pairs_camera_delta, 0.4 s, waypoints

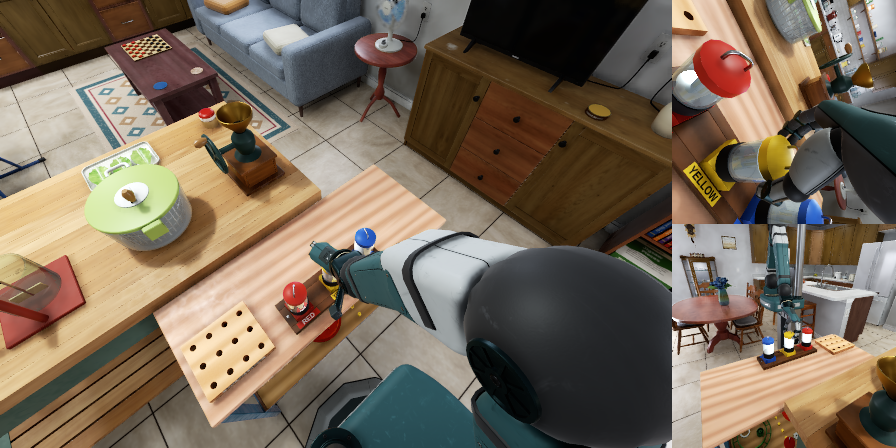R -10 101 732, 20 28 94, -76 -56 33, 62, tips 15 8 124, 24 85 125, 7 85 125. Base. Head 50 57. Camera 805, 0 -54 -84

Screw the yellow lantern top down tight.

position x=-1 y=+2 z=+0 rotation rx=+12.3 ry=-0.5 rz=-16.9 grip=-20 thumb thumb_x=+1 thumb_y=+15 thumb_z=-1 index index_x=-1 index_y=-9 index_z=+0 middle middle_x=+0 middle_y=-8 middle_z=-1 | base forward=+0 left=+0 turn_left=+0.0 | head pan=-0.5 tilt=-0.1
